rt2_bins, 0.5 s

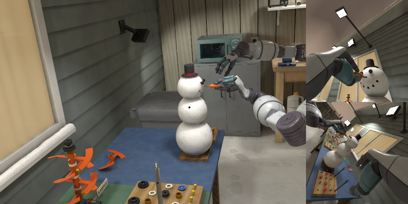R 718 -344 356, 46 32 -83, 33 80 49, 78, tips 21 9 153, 30 107 154, 6 107 154. L 698 120 409, 99 14 -5, 0 -35 -94, 1, tips 21 -42 153, 24 -72 155, 9 -56 78. Base. Camera 484 1828 914, 31 -90 -32, -95 -30 -10

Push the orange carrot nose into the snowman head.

0 128 128 128 128 128 128 88 128 128 128 128 128 128 128 128 128 149 128 129 128 127 125 255 128 128 128 128 128 128 128 128 128 128 128 128
